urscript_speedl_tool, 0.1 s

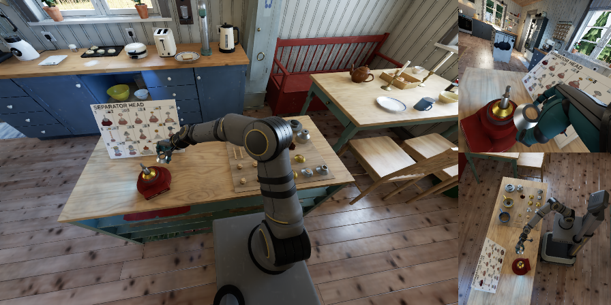R -294 549 403, -35 90 -26, -76 -11 64, 35, tips 12 6 104, 12 71 105, 5 37 59. Base. Head -8 52. Camera 725, 0 79 62, 100 0 0

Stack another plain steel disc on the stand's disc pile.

speedl(in_tool([0.145, 0.109, 0.084, -0.02, 0.02, -0.05]), a=5)
rq_move(191)
set_thumb([0.000, 0.000, 0.000])
set_index([0.000, 0.000, 0.000])
set_middle([0.000, 0.000, 0.000])
set_base([0.000, 0.000, 0.00])
set_head([0.00, 0.00])
